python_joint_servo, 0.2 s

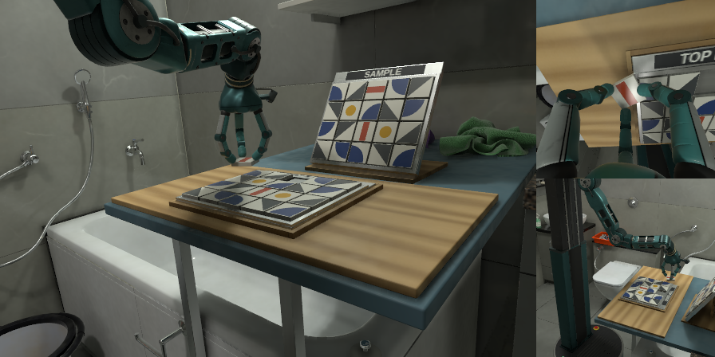R joints -16 22 75 30 -69 133, 524 183 72, -1 3 -100, -51 -86 -2, 42, tips 0 -29 152, 25 14 152, -27 15 153. Torso joints 829. Base. Camera 43 -473 211, 62 75 -24, 75 -65 -8
arm.servo_j([-0.273, 0.391, 1.310, 0.530, -1.203, 2.322])
arm.gripper.move(0.042)
arm.move_thumb(0.000, -0.029, 0.152)
arm.move_index(0.025, 0.014, 0.152)
arm.move_middle(-0.027, 0.015, 0.153)
torso.move(0.829)
base.move(0.000, 0.000, 0.000)

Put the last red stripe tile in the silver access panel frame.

arm.servo_j([-0.206, 0.414, 1.276, 0.623, -1.320, 2.112])
arm.gripper.move(0.027)
arm.move_thumb(0.000, -0.022, 0.150)
arm.move_index(0.020, 0.011, 0.150)
arm.move_middle(-0.017, 0.010, 0.150)
